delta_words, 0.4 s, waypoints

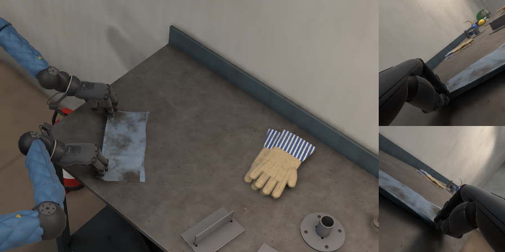R -137 1516 1122, 50 86 4, 86 -50 -5, 0, tips 14 39 123, 23 47 124, 6 52 125, -13 48 121. L -125 1516 1335, 50 86 -6, -87 50 -1, 0, tips 16 -38 124, 24 -50 125, 6 -50 124, -13 -48 121. Camera 2427, 6 76 65, 100 -8 0

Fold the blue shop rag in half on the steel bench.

R near 1 tipaway 0t507531485i499485492m500492495r500504500 L left 1 up 1 away 1 tipaway 0t505469485i499518491m500507496r500497500
